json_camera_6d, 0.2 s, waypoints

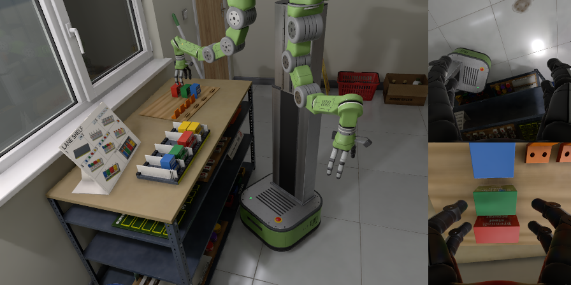R -203 -422 2145, 10 82 56, -43 54 -72, 88, tips 19 -52 147, 18 52 147, -18 52 147, -18 -52 147. L 499 82 1239, 10 82 56, -63 49 -61, 126, tips 18 74 147, 18 -74 147, -18 -74 147, -18 74 147. Base. Camera 957, -10 -82 -56
{"right": {"position": [-0.203, -0.422, 2.145], "rotation": [0.896, 0.165, -0.411, -0.431, 0.541, -0.722], "gripper": 0.088, "thumb": [0.019, -0.052, 0.147], "index": [0.018, 0.052, 0.147], "middle": [-0.018, 0.052, 0.147], "ring": [-0.018, -0.052, 0.147]}, "left": {"position": [0.499, 0.082, 1.239], "rotation": [0.773, 0.287, -0.566, -0.626, 0.490, -0.607], "gripper": 0.126, "thumb": [0.018, 0.074, 0.147], "index": [0.018, -0.074, 0.147], "middle": [-0.018, -0.074, 0.147], "ring": [-0.018, 0.074, 0.147]}, "base": [0.000, 0.000, 0.000]}

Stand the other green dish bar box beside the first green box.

{"right": {"position": [-0.200, -0.419, 2.151], "rotation": [0.897, 0.166, -0.411, -0.431, 0.539, -0.723], "gripper": 0.089, "thumb": [0.019, -0.052, 0.147], "index": [0.018, 0.052, 0.147], "middle": [-0.018, 0.052, 0.147], "ring": [-0.018, -0.053, 0.147]}, "left": {"position": [0.500, 0.081, 1.240], "rotation": [0.773, 0.287, -0.565, -0.626, 0.488, -0.609], "gripper": 0.126, "thumb": [0.018, 0.074, 0.147], "index": [0.018, -0.074, 0.147], "middle": [-0.018, -0.074, 0.147], "ring": [-0.018, 0.074, 0.147]}, "base": [0.000, 0.000, 0.000]}
